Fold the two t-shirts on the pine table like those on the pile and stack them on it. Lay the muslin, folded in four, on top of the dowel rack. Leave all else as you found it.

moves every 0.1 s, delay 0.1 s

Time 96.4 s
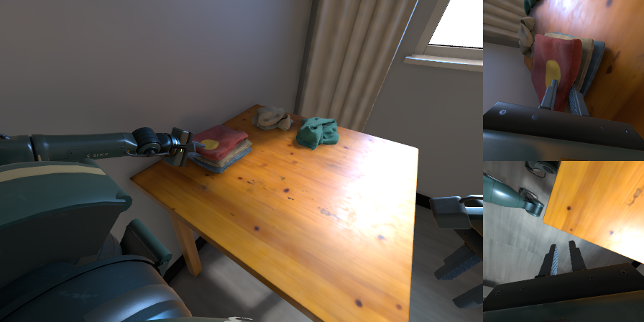C538 R571577279500600500500500600022e617518220 L463602398548557566469582452024e390544308 E540538

L492496488
L489494486
L490493486
L491489486497500502500
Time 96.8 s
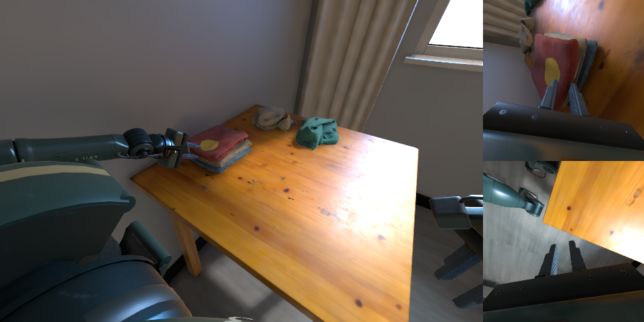C538 R571577279500600500500500600022e617518220 L459600393548557566469582452024e387544303 E540538

L493484484494500504500
L496480483492500506500
L499477483491500507500
L505475483489500508500
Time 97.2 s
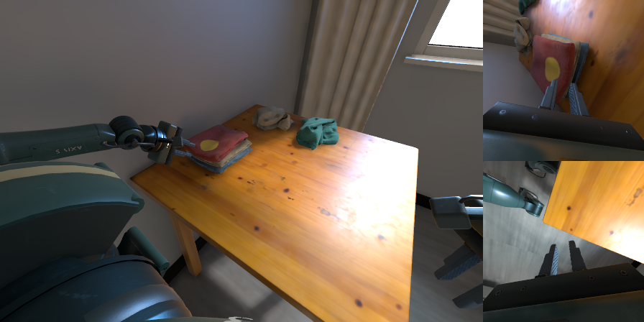C538 R571577279500600500500500600022e617518220 L457592386544566561464575444024e385541297 E540538

L510474482488500509500e503501511
L513473481487500510500
L513473481487500510500
L513473482486500510500
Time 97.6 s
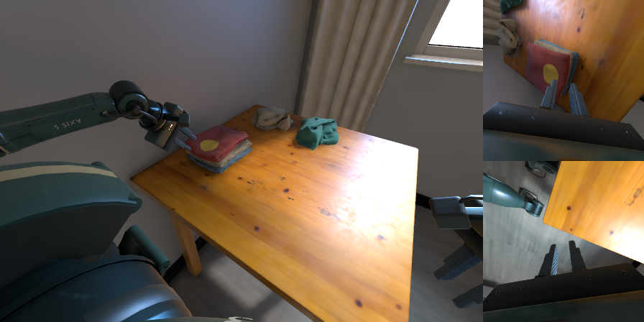C538 R571577279500600500500500600022e617518220 L461580379534581547455558432024e386540301 E540538

L512474483487500510500
L507483489492500506500
hold
L500500500
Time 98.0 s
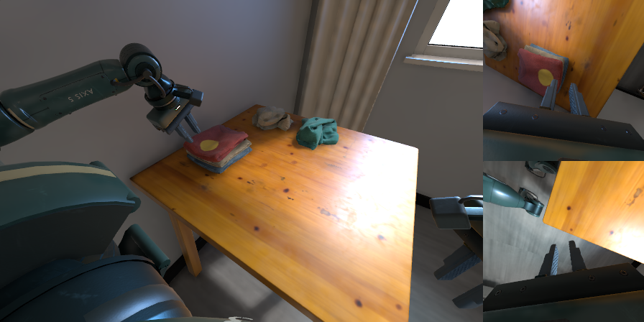C538 R571577279500600500500500600022e617518220 L465571373525590534450543425024e391539311 E540538

hold
hold
hold
L519498491497502503500
L538496482494504506500
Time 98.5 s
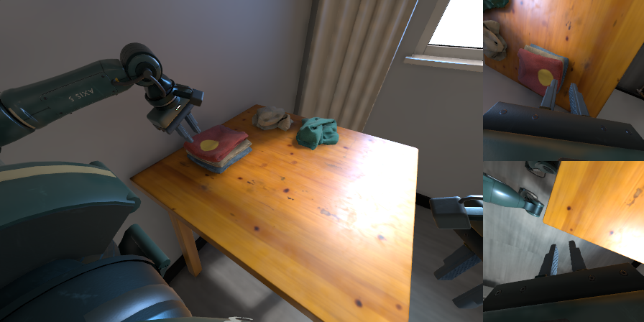C538 R571577279500600500500500600022e617518220 L465572373525590534450543425024e392539312 E540538

L547494478493504507500
L546494478493504507500
L546494478493505506500
L545494479493505506500
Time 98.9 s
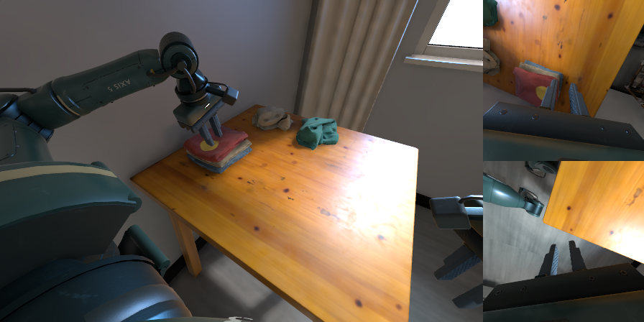C538 R571577279500600500500500600022e617518220 L484569364518595524442530424024e405539328 E540538

L545494479493504506500e550494531
L546494479493504506500e553491527
L546494479493505507500
L545495478493505506500
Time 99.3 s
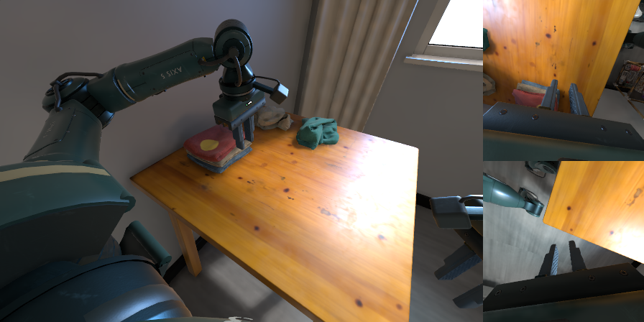C538 R571577279500600500500500600022e617518220 L504566355510599513435516426024e427536342 E540538

L546495478492505506500e553483511
L543495480493504506500e548475505
L526496487496503503500e529482501
L509499495e509494500
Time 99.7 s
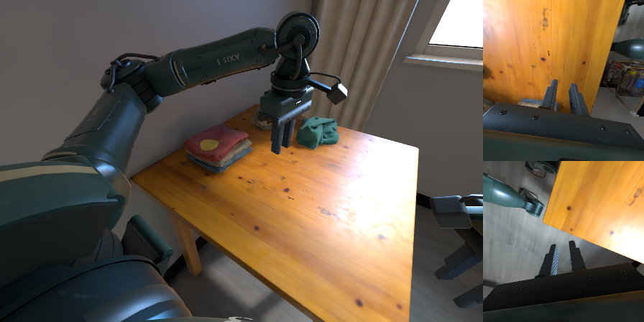C538 R571577279500600500500500600022e617518220 L523564346500600501429501430024e450529348 E540538

Le499500500
hold
hold
B500498502
